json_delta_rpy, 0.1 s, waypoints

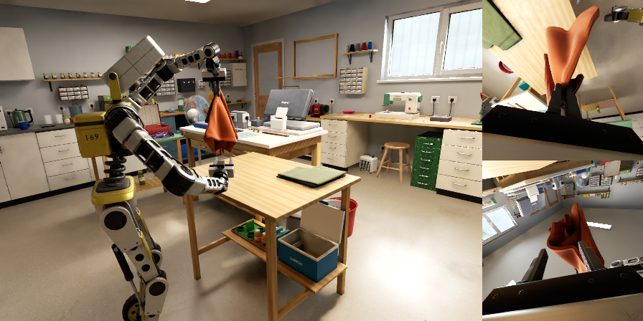R 466 -45 186, 40 87 28, -91 42 0, 60. L 496 90 491, 14 31 -94, -91 42 0, 7. Base. Camera 86 -1297 549, 34 90 -27, 93 -36 -5

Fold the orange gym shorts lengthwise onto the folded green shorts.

{"right": {"position": {"x": -0.1, "y": -1.0, "z": 0.2}, "rotation": {"roll": 0.2, "pitch": -0.4, "yaw": 0.0}}, "left": {"position": {"x": -0.2, "y": -1.4, "z": 0.6}, "rotation": {"roll": 0.2, "pitch": 0.2, "yaw": 0.4}, "grip": 0.05}, "base": {"forward": 0.3, "left": 0.3, "turn_left": 0.0}}
